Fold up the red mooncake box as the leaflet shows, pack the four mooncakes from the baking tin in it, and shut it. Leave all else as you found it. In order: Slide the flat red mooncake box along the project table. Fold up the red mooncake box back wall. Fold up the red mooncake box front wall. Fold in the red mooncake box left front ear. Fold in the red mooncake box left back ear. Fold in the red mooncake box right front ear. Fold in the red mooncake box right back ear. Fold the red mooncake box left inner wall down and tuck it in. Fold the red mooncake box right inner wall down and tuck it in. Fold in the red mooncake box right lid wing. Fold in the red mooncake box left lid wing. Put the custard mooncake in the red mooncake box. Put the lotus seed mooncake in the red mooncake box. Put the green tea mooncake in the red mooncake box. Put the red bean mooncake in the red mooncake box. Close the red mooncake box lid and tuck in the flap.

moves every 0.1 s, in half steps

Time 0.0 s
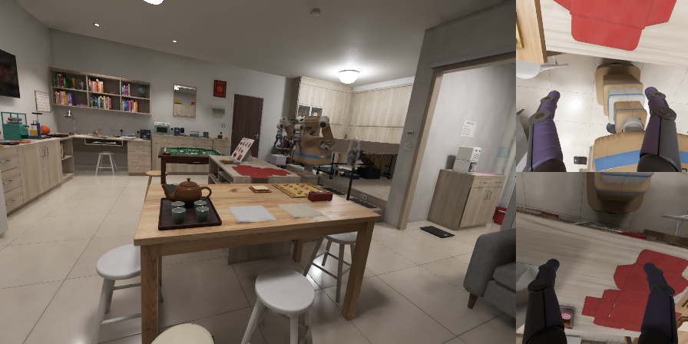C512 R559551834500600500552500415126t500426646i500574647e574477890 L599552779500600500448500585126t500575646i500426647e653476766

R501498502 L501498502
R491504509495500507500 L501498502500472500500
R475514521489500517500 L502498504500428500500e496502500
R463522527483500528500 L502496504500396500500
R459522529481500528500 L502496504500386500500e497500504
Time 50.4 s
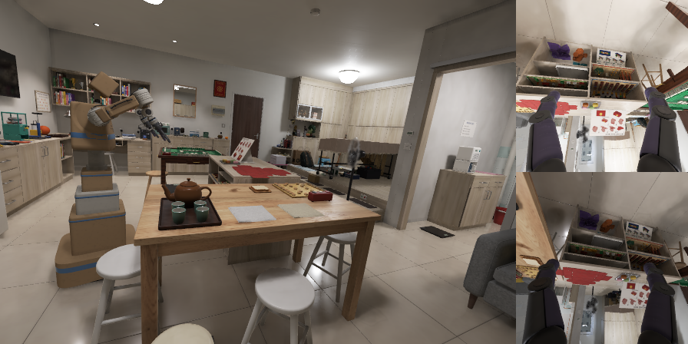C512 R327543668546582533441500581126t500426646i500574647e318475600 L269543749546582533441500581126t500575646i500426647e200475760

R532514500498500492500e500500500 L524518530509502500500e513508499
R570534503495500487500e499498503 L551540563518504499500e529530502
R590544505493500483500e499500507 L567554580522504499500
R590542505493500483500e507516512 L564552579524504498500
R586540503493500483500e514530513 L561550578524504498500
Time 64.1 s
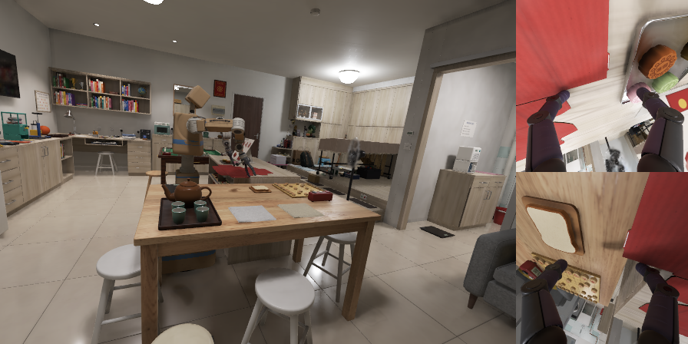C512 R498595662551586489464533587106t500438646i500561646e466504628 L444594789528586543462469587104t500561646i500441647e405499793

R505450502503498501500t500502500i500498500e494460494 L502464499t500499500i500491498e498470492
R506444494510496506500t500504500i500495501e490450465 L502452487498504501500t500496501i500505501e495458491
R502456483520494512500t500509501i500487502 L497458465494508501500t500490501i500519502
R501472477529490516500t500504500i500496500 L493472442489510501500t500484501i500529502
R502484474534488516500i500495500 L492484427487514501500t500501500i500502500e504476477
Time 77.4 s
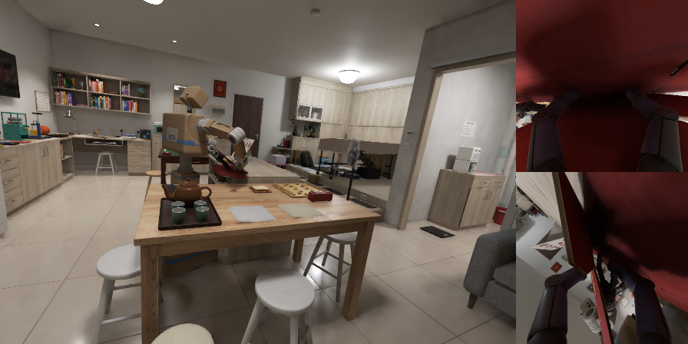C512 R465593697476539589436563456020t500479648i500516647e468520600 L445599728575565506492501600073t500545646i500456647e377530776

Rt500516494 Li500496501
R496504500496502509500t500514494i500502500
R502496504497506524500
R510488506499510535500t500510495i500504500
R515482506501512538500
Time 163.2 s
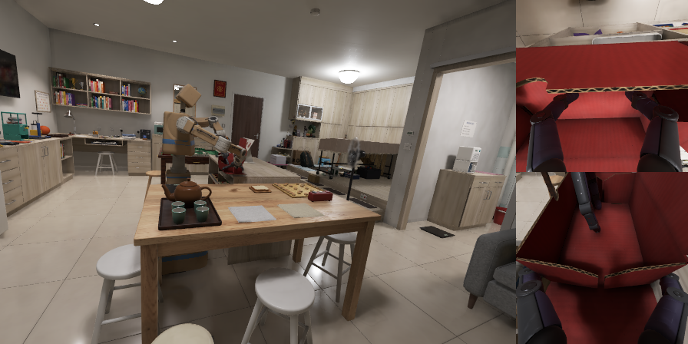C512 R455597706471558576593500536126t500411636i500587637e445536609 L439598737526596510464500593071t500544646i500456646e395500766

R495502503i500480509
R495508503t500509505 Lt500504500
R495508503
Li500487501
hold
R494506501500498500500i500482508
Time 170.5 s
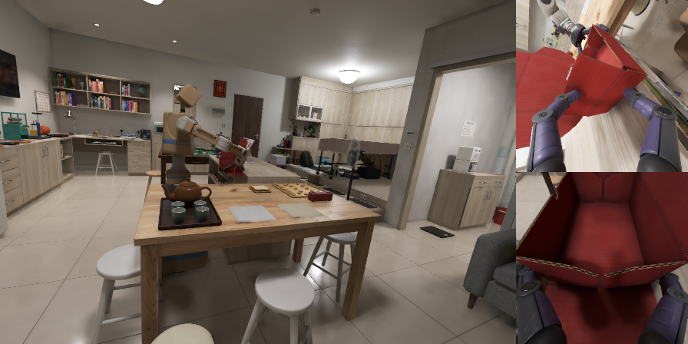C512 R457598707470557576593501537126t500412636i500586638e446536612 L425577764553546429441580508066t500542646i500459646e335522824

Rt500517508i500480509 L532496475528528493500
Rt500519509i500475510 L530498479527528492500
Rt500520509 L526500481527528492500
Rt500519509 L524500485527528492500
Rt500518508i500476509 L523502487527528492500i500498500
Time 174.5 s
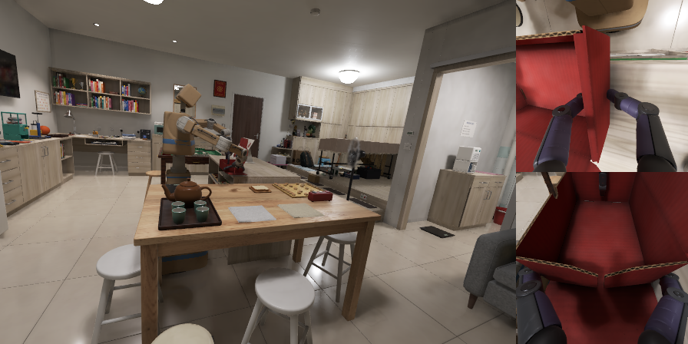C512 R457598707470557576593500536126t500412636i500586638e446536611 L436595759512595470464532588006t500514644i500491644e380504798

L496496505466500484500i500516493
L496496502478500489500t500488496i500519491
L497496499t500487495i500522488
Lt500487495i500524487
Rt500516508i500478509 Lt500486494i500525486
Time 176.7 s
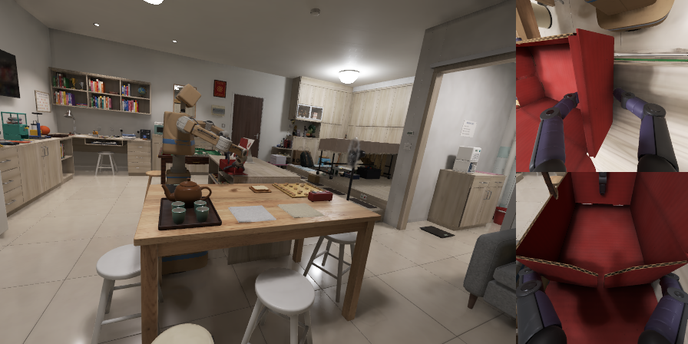C512 R457598707470557576593500537126t500412636i500586637e446536612 L436594759518588455467548581037t500526646i500472647e374509806

Ri500479509 Li500507499
L498492501t500502500i500504499
Ri500478509 L500468500496500497500
Rt500515507i500477509 L502440499492500498500t500502500
L501432497485500494500i500502499
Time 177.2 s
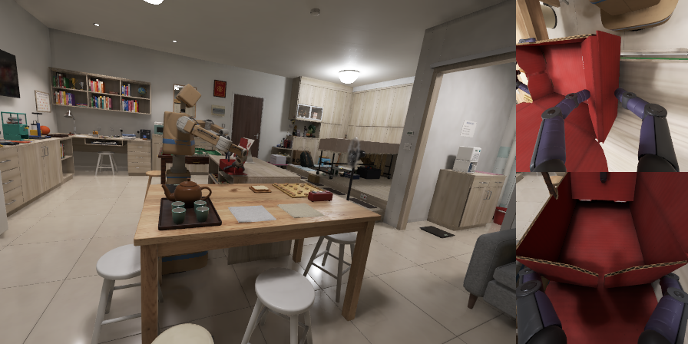C512 R457598707470557576593500537126t500412636i500586638e446536611 L436586759519586452468552579036t500528646i500475646e372506807

Rt500516508i500477510 L500436496479502491500t500501500
Ri500476510 L500442496473502488500i500498501
Rt500517508i500475510 L500448496471494493500i500497501
Rt500516508i500476510 L500466496471466518500e483510514
Rt500515507i500478509 L499486498470438549500t500499499i500498500e496512505
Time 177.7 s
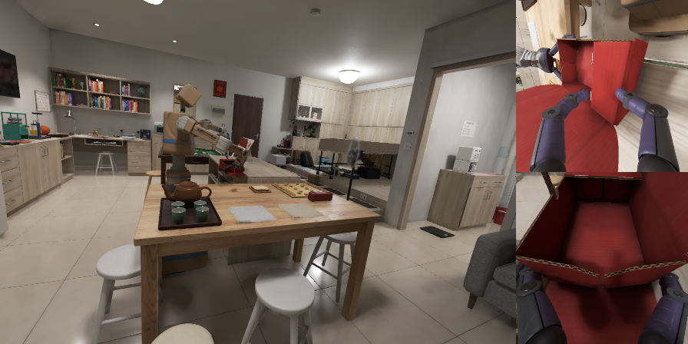C512 R458598707470557576593500537126t500412637i500586638e446536612 L437574758526573437454567559039t500529646i500473647e364507813

Ri500479509 L499498498471426564500
Rt500514507i500480509 L497500499471422568500
Rt500513507 L499496498471420568500
L497498499471420568500
L497498499471420568500t500500501
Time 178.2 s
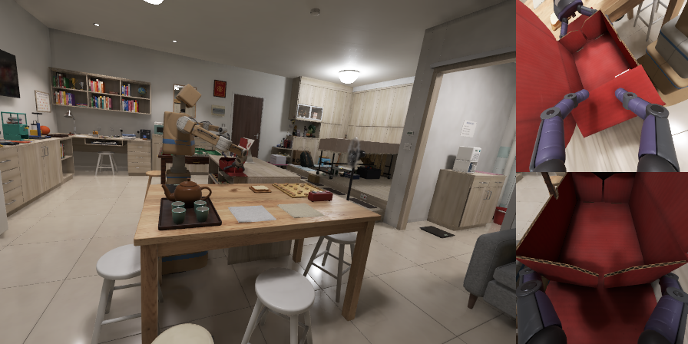C512 R458598707470557576593500537126t500412636i500586638e446536611 L437575758526573437404526491039t500528645i500472647e364512813

Rt500513507i500482508 L499500498471426564500
Rt500512506i500484507 L499510494468454538500
Rt500511506i500485507 L501520490467484507500
Ri500486506 L501526490466498489500
Rt500510505 L502526492469500485500
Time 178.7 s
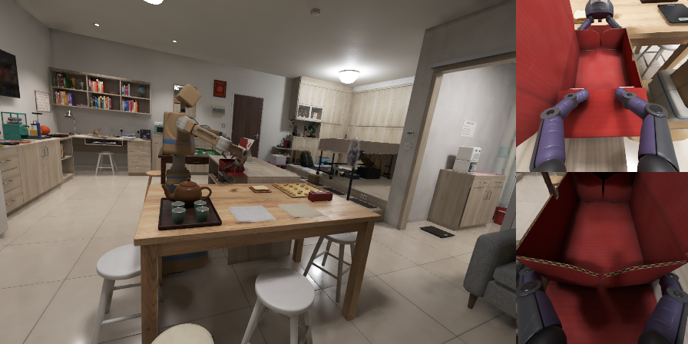C512 R458598707470557576593500537126t500412636i500587638e446536611 L437579756530559425407499463039t500528646i500472647e361522814

L500516496481500490500
Rt500511506i500485507
Rt500514507i500481509 L498496496499500498500
Rt500515507i500478509
hold
Rt500514507i500480509 L497500499
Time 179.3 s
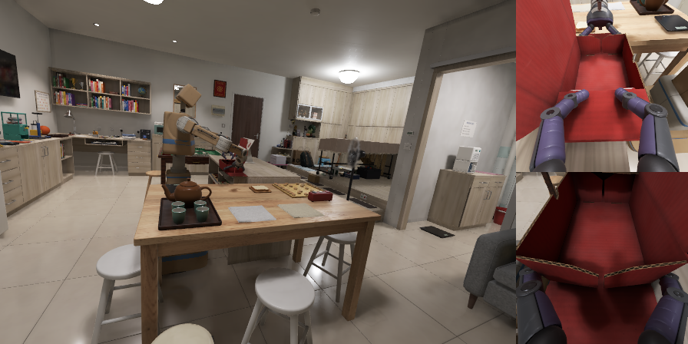C512 R458598707470557576593500537126t500412636i500586638e446536611 L438580756531553421407500463039t500528646i500472647e360526814

L497510499
L498520501
L498524501
Rt500512506 L496532502e506506494
Ri500481508 L495540503
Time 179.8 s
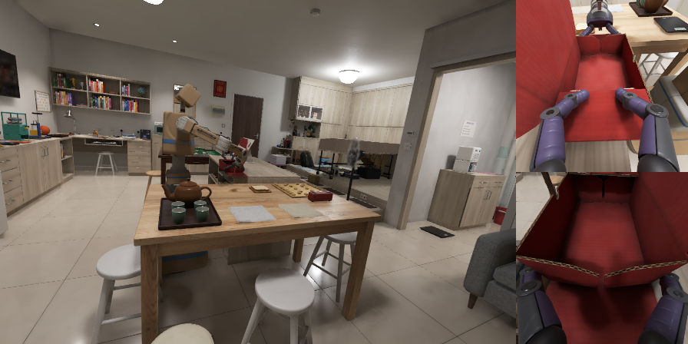C512 R457598707470557576593500537126t500413637i500587638e446536612 L438581756531551420407500463040t500529646i500473646e360527813

Rt500511506i500482508 L494546506
Rt500510505 L493548504
Ri500483508 Lt500499500i500499501
R501500502500500500500 L501500502500500500500t500500501i500497501
hold
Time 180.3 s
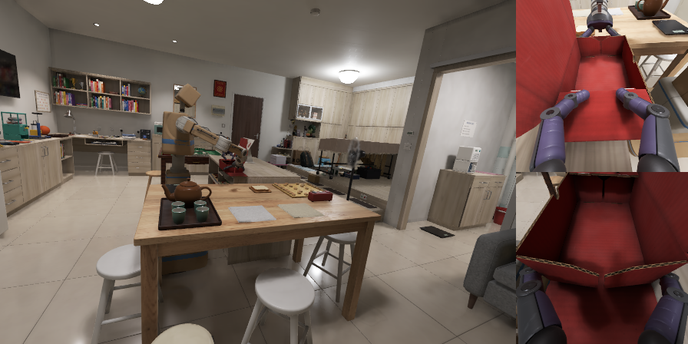C512 R457598707470557576593501537126t500413637i500587637e446536613 L438581756531549419407499464040t500530646i500473646e361527813

L500500500
R496498497 Li500495502
Lt500500499
L496498500t500499499
R496502497 L493490504505498502500
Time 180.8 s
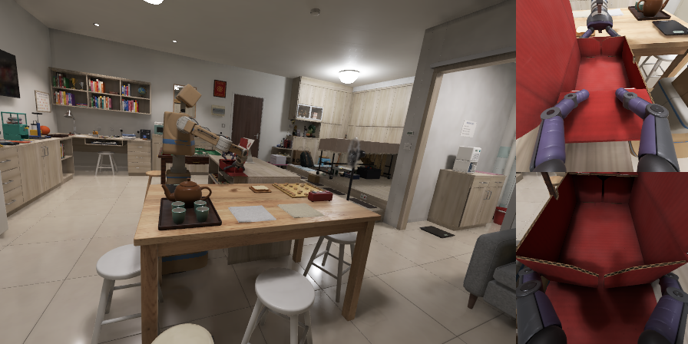C512 R458598707470557576593501536126t500412636i500587638e446536612 L438581756531549419407499464041t500529646i500472647e360527813

R496504497 L490478508511498503500
R496506497 L490468510514498504500
R496508497 L491466512515498506500t500502500i500499499
L488462516516500505500i500501499
R496508497 L487456518519502505500t500503500i500499499
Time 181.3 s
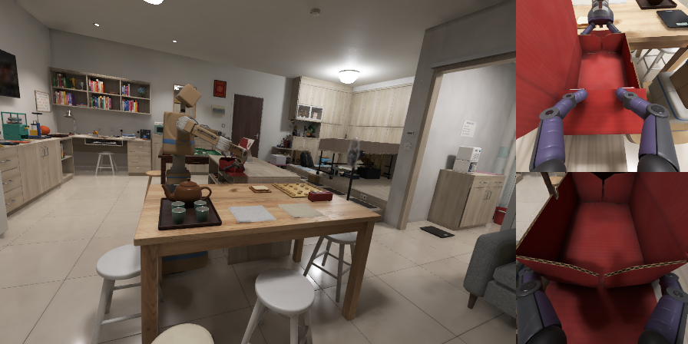C512 R458598707470557577593500536126t500412636i500587638e446536612 L437575759531558425408500462043t500529646i500469647e358520816

Rt500512506i500482508 L488458520523506504500
L488464520526510502500t500503501i500497500
L490468519530512500500t500503500
L492472514532520492500t500505500i500496500
Ri500481508 L494482506529542470500e511458494
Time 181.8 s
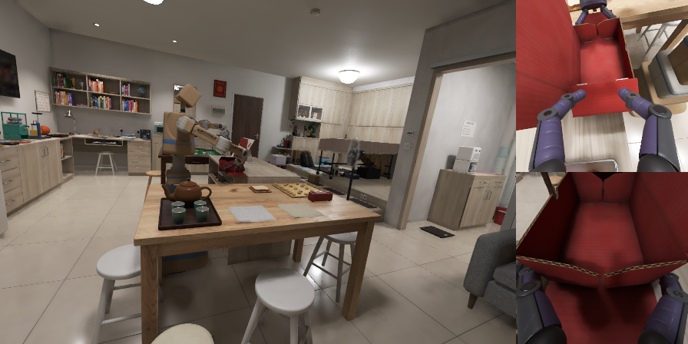C512 R458598707470557576593500536126t500412636i500587638e446536612 L434566765525575439404510472051t500534646i500467647e361508815

L496492502528564451500t500505500i500495500
L498498501525576443500i500496500
L497498499524578441500t500505500i500494500
Rt500514507i500479509 L499498498524578441500
Ri500478509 L499498498525574443500
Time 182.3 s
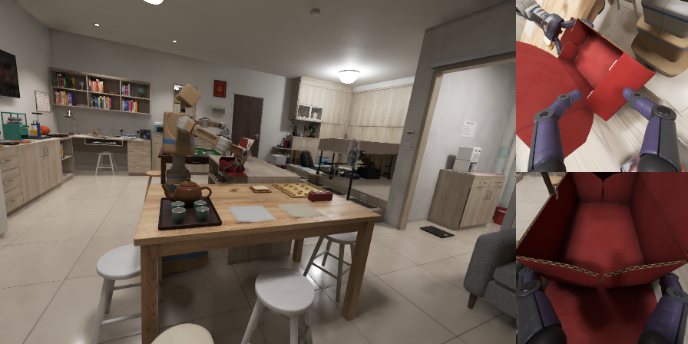C512 R458598707470557576593500536126t500412636i500586638e446536612 L434565766525577441425554538064t500541646i500460647e360502815

L496498497524574444500
L496496497521566447500
L499498498512540468500
hold
hold
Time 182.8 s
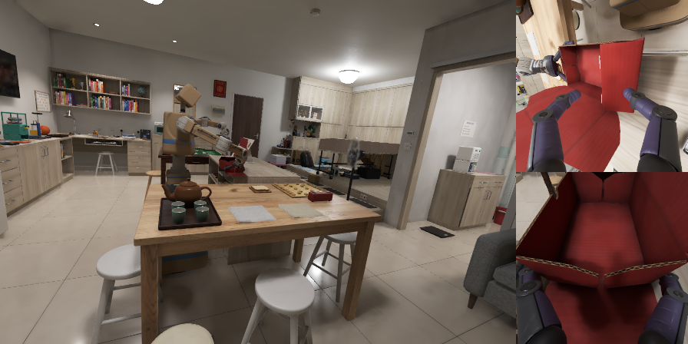C512 R458598707470557576593500536126t500412636i500586638e446536612 L434566765525576440472565571066t500541646i500459647e360500815

L497496499
L496500502497500499500t500504500i500496500
L494518510484500493500
L492536518470500487500t500506500i500493500
L489544522464500485500t500506500i500494500
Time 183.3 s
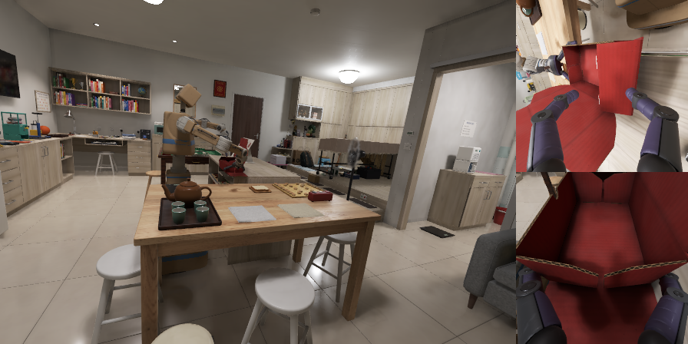C512 R458598707470557577593500536126t500412636i500586638e446536612 L433568767527571435474570566072t500545646i500456647e357506817

L490550519464500485500i500495500
L495558507475500488500
L500558496487500493500t500499500i500501500e510544492
L504536486t500498500e513522491
L503516485i500501500e510510492
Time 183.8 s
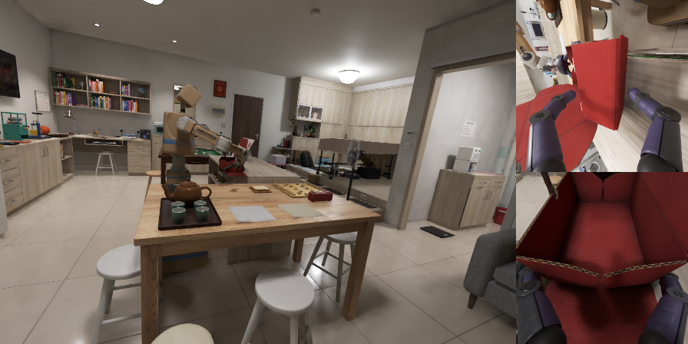C512 R458598707470557576593500536126t500412636i500586638e446536612 L432582769532552421481585549081t500549646i500451647e355519818

L504502486t500492500i500510500
L502498487t500496500i500505500
L503496489504498503500i500505500
L504496486509498504500
L505496481520500507500t500495500i500508499
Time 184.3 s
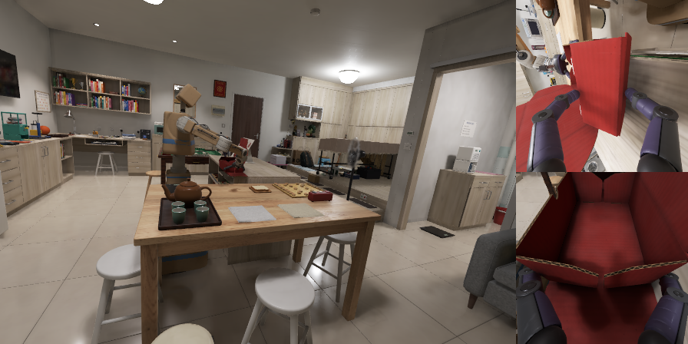C512 R458598707470557576593500536126t500412636i500586638e446536612 L434583765532555423479584551070t500544646i500458647e356519817

L507496476530500513500t500501500i500503500
L510496472536500515500t500493500i500510499
L509498475538500515500
L507500476538502515500t500492500i500509499
L508500477538500515500t500495499
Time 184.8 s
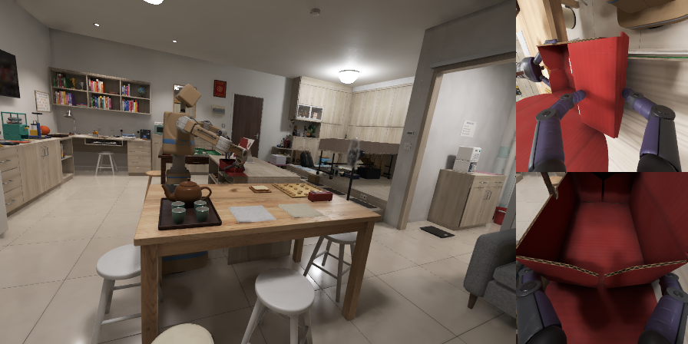C512 R458598707470557576593500536126t500412636i500586638e446536612 L436584760523579443471561573054t500538646i500468646e367509811

L507502476538500515500t500498500i500501500
L506504478537500514500i500496501
L505506481537500514500t500501500i500494501e561462428
L505510484536500515500t500498500i500497501
L501516490534500516500i500499500
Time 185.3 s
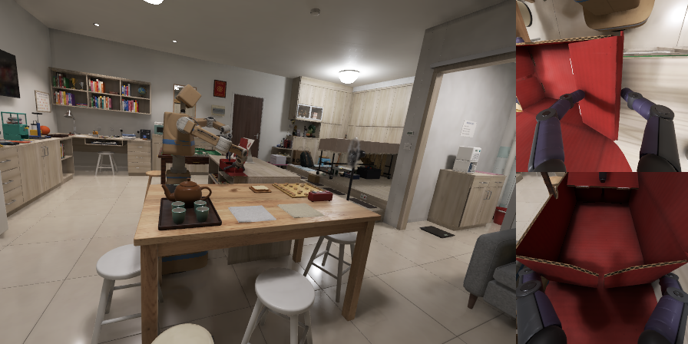C512 R458598707470557577593500536126t500412636i500586638e446537612 L438586756513594470465533588055t500537646i500466646e382499795

L499518494530500513500t500495499i500508499
L497520499523500508500t500495499i500510498
L496516502514500504500t500495500i500510499
L496516505508500502500t500495500i500508499
L496516505509500504500t500495500
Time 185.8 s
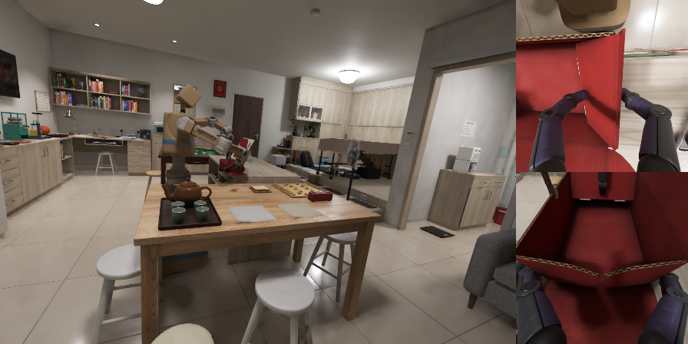C512 R458598707470557576593500536126t500412636i500586638e446537612 L438591756505599490463511592043t500531646i500472646e388499784

L496516505513500507500t500495499i500507499
L495516503517500506500t500495499i500507499
L495518503523500508500i500506500
L496516502521500509500t500497500i500505500
L496508505t500497500i500505500
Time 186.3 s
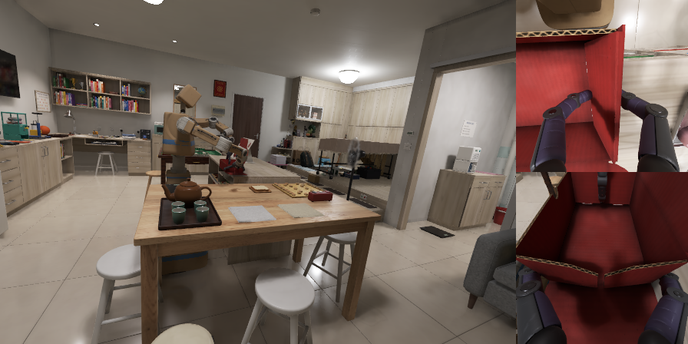C512 R458598707470557576593500536126t500412636i500586638e446537612 L437596757498600506463494593030t500525645i500479645e393501772

L495502507499500498500t500497500i500505499
L495500507490500494500t500497500i500505499
L494500506487500493500t500497500i500505499
L494498506485500494500t500497500i500506499
L495496507485500494500t500496499i500508498
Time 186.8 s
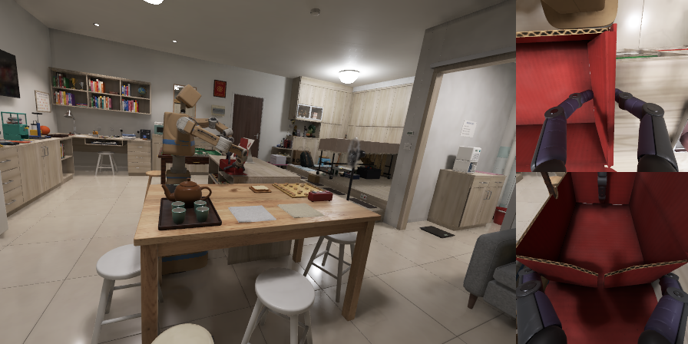C512 R458598707470557576593500536126t500412636i500586638e446537612 L437596758501600499463501593023t500520645i500480645e391502779

L495496507482500492500t500496499i500510498
L495494507479500491500t500495499i500511497
L497494506476500490500t500495499i500512497
L496494505474500489500t500494499i500512496
L495494507470500487500t500493498i500512496
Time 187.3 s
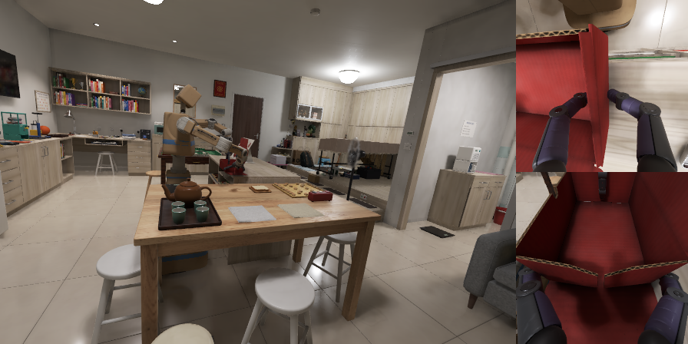C512 R458598707470557576593500536126t500412636i500586638e446537612 L436596759508598481464521591010t500515644i500488644e384504793

L495494507465500487500t500492498i500512496
L497494506464500485500t500491497i500513495e455526555
L496496505467500486500t500491497i500515493
L497494504479500491500t500490497i500517492
L498498501491500496500i500519491
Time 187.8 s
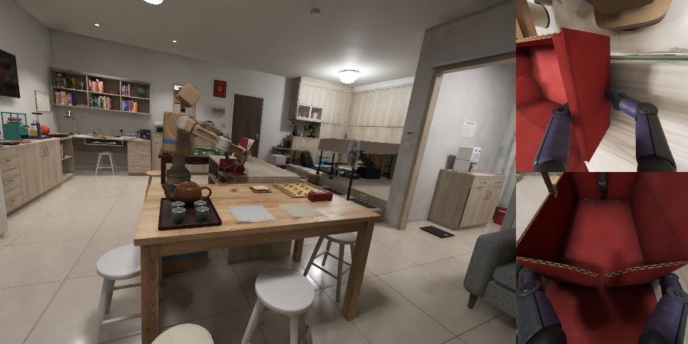C512 R458598707470557576593500536126t500412636i500586638e446536612 L436595760518588457467547582006t500511643i500489645e374509805

L499496498t500490496i500521489
Lt500489495i500523488
L499496498503500501500
L498502496512500505500t500487495i500524487
L500506496524500510500t500487494i500525485
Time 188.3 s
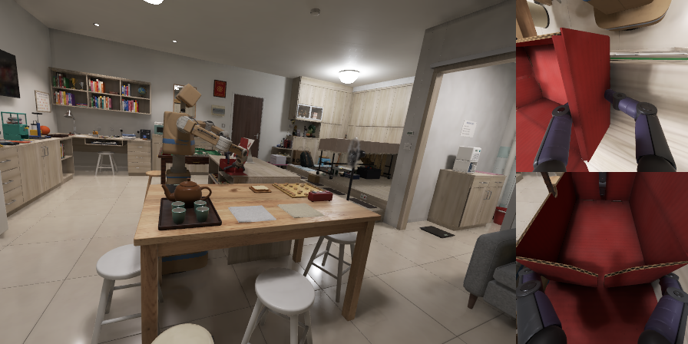C512 R458598707470557576593500536126t500412636i500586638e446536612 L436596760517589459467545583005t500511643i500490645e375509804

L500506496530500513500t500486494i500526485
L499506494533500514500t500485493i500527485
L500506496533500514500t500484492i500527484
L500508496533500514500
L500512496535500513500t500482491i500527484
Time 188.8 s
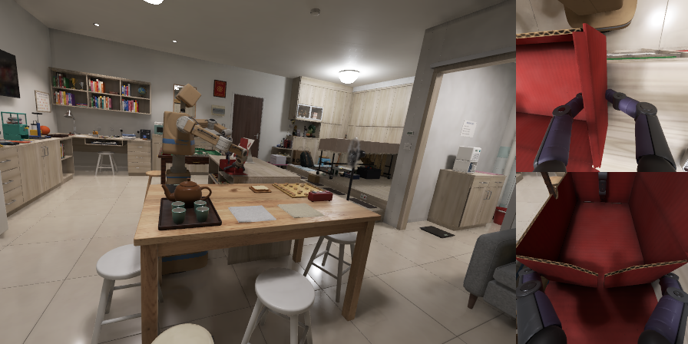C512 R458598707470557577593500536126t500412636i500586638e446536612 L436597760508598482464520591003t500511644i500491644e386504790

L498514496532500512500
L499512498520500507500
hold
L496512502
hold
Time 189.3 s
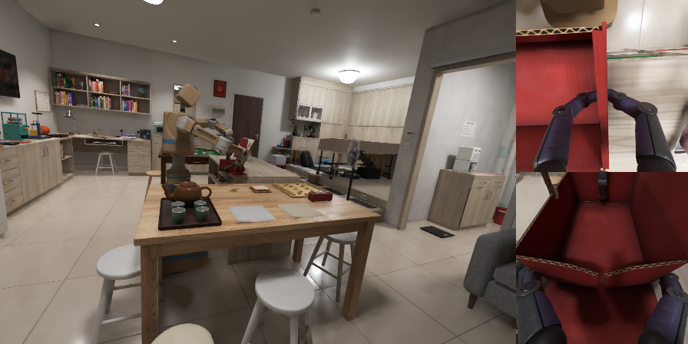C512 R458598707470557577593500537126t500412636i500586638e446536613 L436597759501600500463500593003t500512644i500493642e391503779

L496512502501500502500
L496516502504500503500
L497522499506500503500
L497526499509500504500
L496528500509500504500
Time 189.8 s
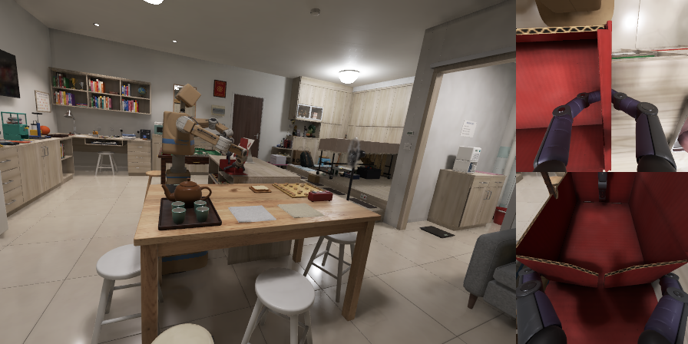C512 R458598707470557577593500537126t500412636i500586638e446536613 L436598759499600504463496593002t500513644i500494641e393503775

L496526502
hold
hold
L494522506497500499500t500479490i500523490
L494520506489500497500
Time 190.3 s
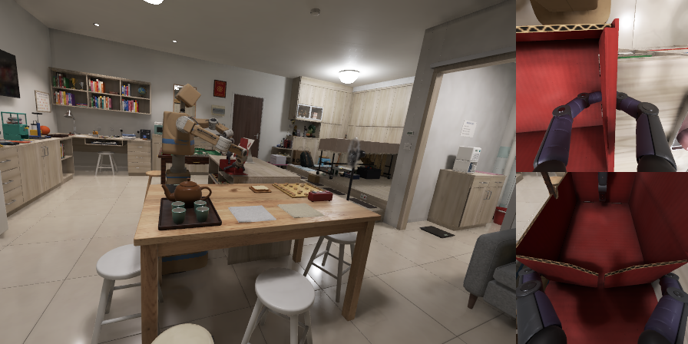C512 R458598707470557577593500537126t500412636i500586638e446536613 L437598759498600507463493593002t500514644i500495640e393504774

Rt500511506i500484507 L493518508480500493500
R494506501t500504502i500495503 L493516508475500491500e476510564
R493506504t500499499i500501499 L493512508472500490500e469510565
R491506505t500497497i500503499 L493510508472500490500e469514563
R492502507500498500500t500499499i500499500 L494508506474500489500i500526486
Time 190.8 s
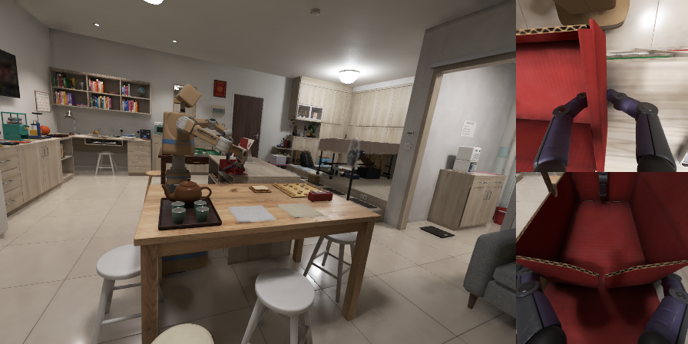C512 R458599708470557576593501536126t500410635i500590635e446537613 L436598759506599486463515592003t500512643i500492643e387504789

R490498508t500497498i500501500 L494508506484500493500
R492496507t500492495i500509496 L495510503494500497500
R495494496t500490492i500512493
R502492483t500491493i500511493
R508490466t500496497
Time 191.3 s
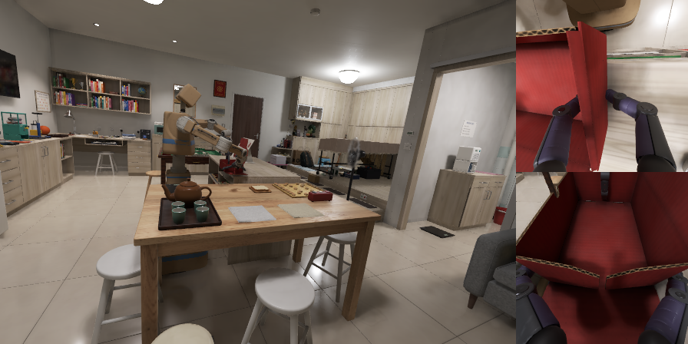C512 R457598707469557576593501537126t500400627i500602629e446536612 L436598760510597480464523591003t500511643i500492643e384505794

R512486455i500501499 Li500528484
R511480446i500497502
R509478447
R506484465
R499492487
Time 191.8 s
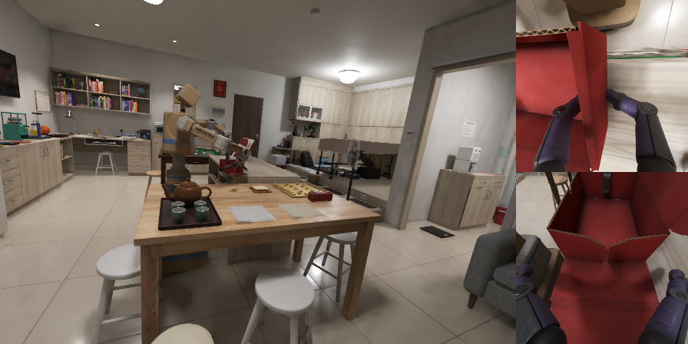C512 R460595696469557576593500537126t500399626i500602629e445533603 L436598760510597480464523591003t500511643i500492643e384505794

hold
hold
hold
R498498501499500498500
Rt500501501i500499501
Rt500507507i500492506
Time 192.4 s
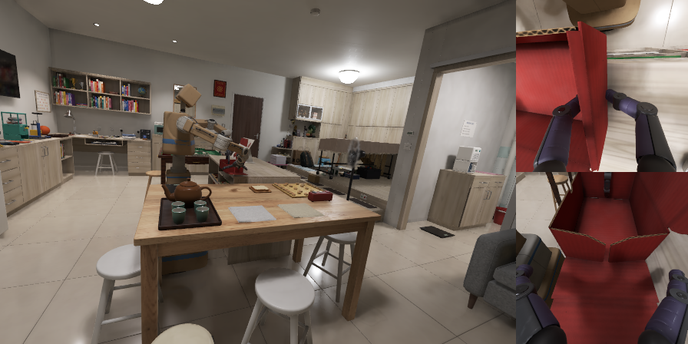C512 R460595695469558576593500537126t500399626i500602629e445533603 L436598760510597480464523591003t500511643i500492643e384505794

Rt500516514i500482513
Rt500524517i500476516
Rt500520513i500479513
Ri500486507
hold
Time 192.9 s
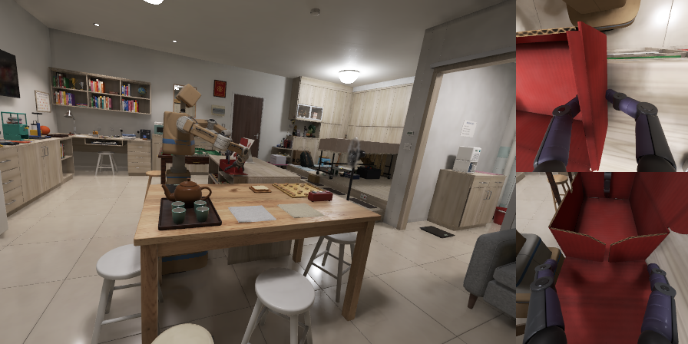C512 R460595695469558576593500537126t500424645i500577646e445533603 L436598760510597480464523591003t500511643i500492643e384505794

hold
hold
R492474498t500503501i500496502
R485450494t500508503i500487504
R484438491t500504500i500495500
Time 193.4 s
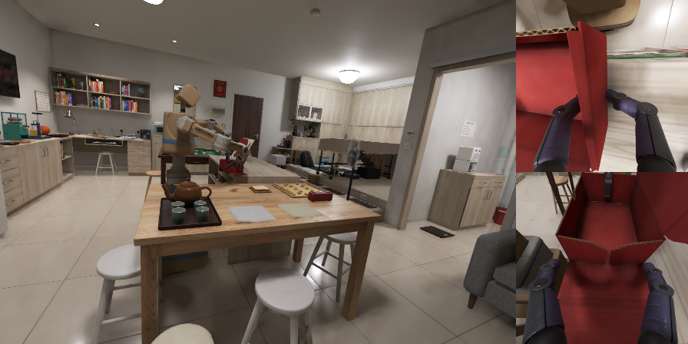C512 R459590694470558576593500537125t500428647i500570648e444531600 L436598760510597480464523591003t500511643i500492643e384505794

R483440494497500499500t500502499
R483442502t500500498i500502498
R482452510t500502499i500499499e505476497
R483458523t500504499i500497499
R483466535497498499500t500505500
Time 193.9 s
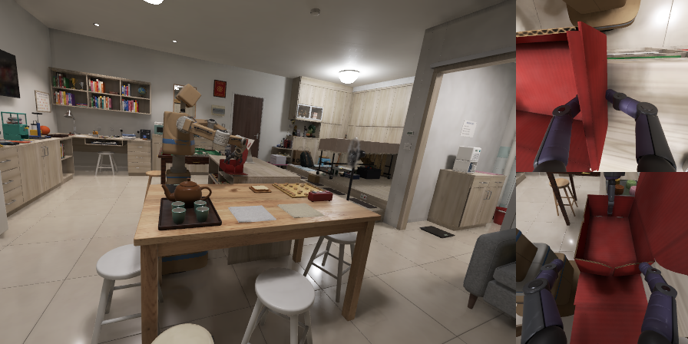C512 R455577696470559575593500537116t500433646i500565647e445525597 L436598760510597480464523591003t500511643i500492643e384505794

R481474545t500504500i500496500
R481478549t500503500i500495500
R481484552t500502500i500495500 Lt500482492i500529483
R482488551t500508500i500496500
R482492551499502498500t500503500i500495500
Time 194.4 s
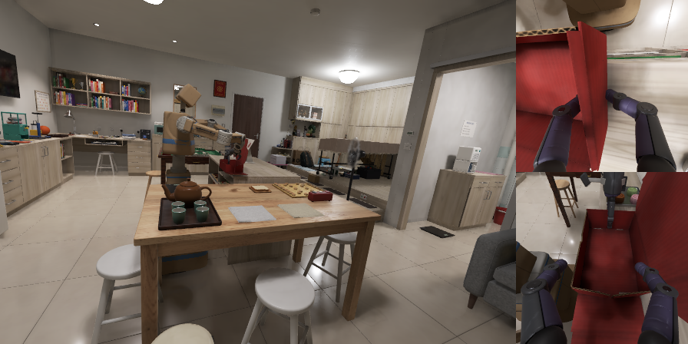C512 R451572708470560574593500538103t500439646i500559647e448525606 L436598760510597480464523591003t500511643i500492643e384505794

R484494550t500508500i500495500
R484496550t500501500i500495500
R484498550t500507500i500495500
R484500550t500501500i500495500
R484500550499500498500t500507500i500495500
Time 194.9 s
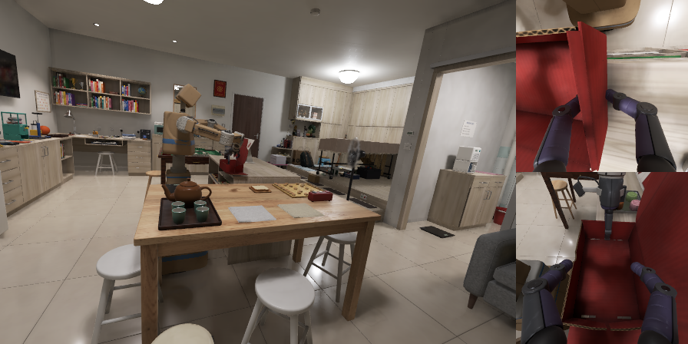C512 R448572720470560574593500537090t500447646i500553647e449526617 L436598760510597480464523591003t500511644i500492643e384505793

R486500549t500501500i500495500
R486500549t500507500i500495500e502494549
R484500550t500501500i500495500
R484500550500500500500t500507500i500495500
R484500550t500501500i500495500
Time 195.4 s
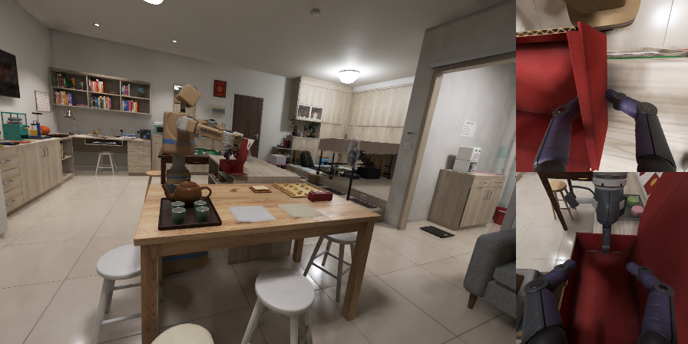C512 R444573733470561574593500537077t500452646i500546647e449526630 L436598760510597480464523591003t500511644i500492643e384505793

R484500550t500508500i500495500
R484502550t500507500i500495500
R483506548499500498500t500500499i500495500
R481512549t500509498i500481497
R480516550t500505500i500495500
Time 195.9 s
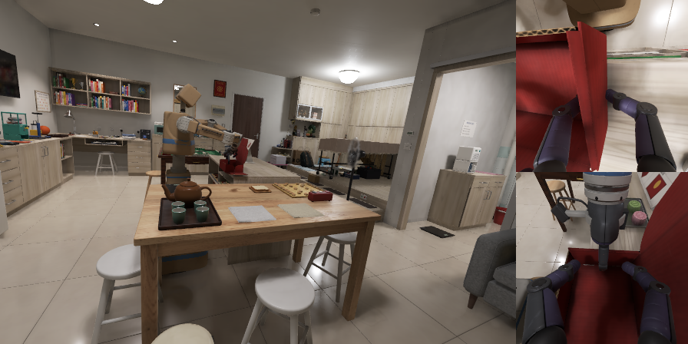C512 R440575748470562573593500538060t500459646i500536646e447526643 L436598760510597479464523591003t500511644i500492643e384505793

R478518551500502500500i500497500
R478518544t500500501i500501501
R487512526t500502500i500501500
Ri500501500
hold
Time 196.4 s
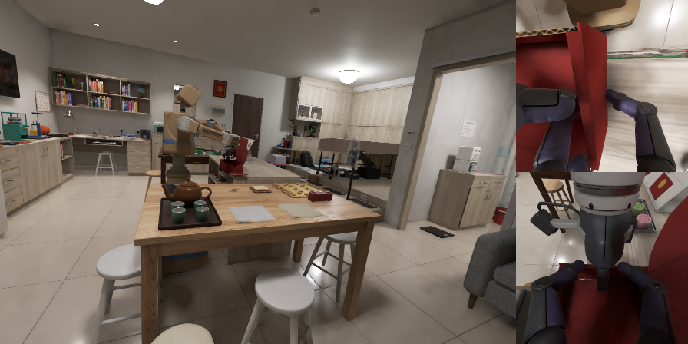C512 R437579757471562573593500537050t500466646i500532646e443528652 L436598760510597479464523591003t500511644i500492644e384505794

hold
hold
R498504501
R496512502
R496516502
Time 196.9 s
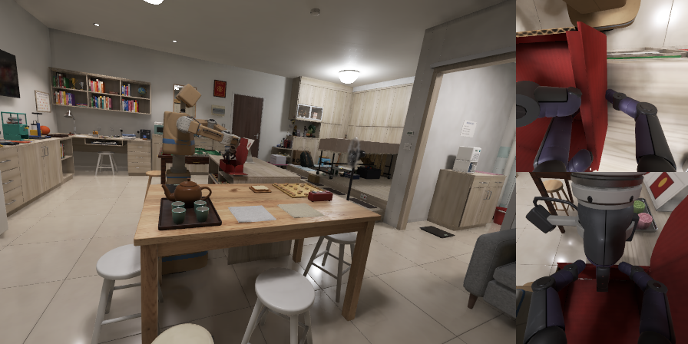C512 R437580757471561573593500537050t500466646i500533646e442529653 L436598760510597479464523591003t500511644i500492644e384505794

R497514499
R500520496
R499524494i500500501
R499526494t500500501
hold
